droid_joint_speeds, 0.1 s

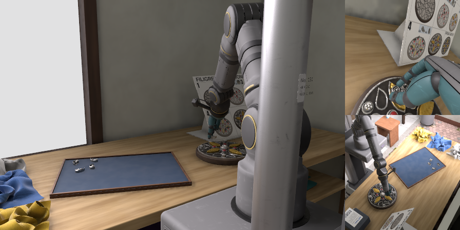R joints 24 31 -7 103 -29 8 61, 526 -263 69, 22 12 -97, 53 -85 2, 6, tips 13 25 105, 13 52 106, 5 37 59. Torso joints 505. Base. Camera -282 471 373, 80 -56 -21, -57 -82 0

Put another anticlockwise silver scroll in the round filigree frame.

[0.90, 0.27, 0.67, -0.20, 0.02, -0.05, -0.65, 1.00, 0.000, 0.000, 0.000, 0.000, 0.000, 0.000, 0.000, 0.000, 0.000, 0.000, 0.000, 0.000, 0.00]
